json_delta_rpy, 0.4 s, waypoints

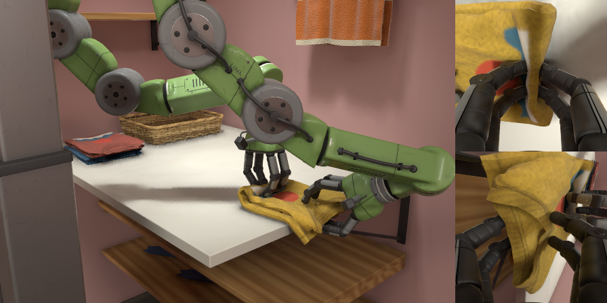R 406 -264 806, -9 85 -53, -5 52 85, 48, tips 18 -33 146, 18 31 147, -18 31 147, -18 -31 147. L 386 -135 825, 0 -9 -100, -5 99 -9, 2, tips 18 8 146, 18 -9 146, -18 -9 145, -18 10 147. Base. Camera -351 -797 1193, 66 70 -27, 73 -68 -1

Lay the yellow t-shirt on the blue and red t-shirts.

{"right": {"position": {"x": 1.6, "y": -4.2, "z": 2.0}, "rotation": {"roll": -0.2, "pitch": -0.2, "yaw": 0.1}, "grip": 0.26, "thumb": {"thumb_x": 0.0, "thumb_y": 8.1, "thumb_z": 0.0}, "index": {"index_x": 0.0, "index_y": -7.9, "index_z": 0.0}, "middle": {"middle_x": 0.0, "middle_y": -7.9, "middle_z": 0.0}, "ring": {"ring_x": 0.0, "ring_y": 8.9, "ring_z": 0.0}}, "left": {"position": {"x": 0.4, "y": 0.1, "z": 0.3}, "grip": 0.00, "thumb": {"thumb_x": -0.1, "thumb_y": -24.5, "thumb_z": -14.2}, "index": {"index_x": 0.0, "index_y": 32.9, "index_z": -20.0}, "middle": {"middle_x": 0.0, "middle_y": 33.0, "middle_z": -20.7}, "ring": {"ring_x": 0.0, "ring_y": -35.0, "ring_z": -22.0}}, "base": {"forward": 0.0, "left": 0.1, "turn_left": 0.0}}
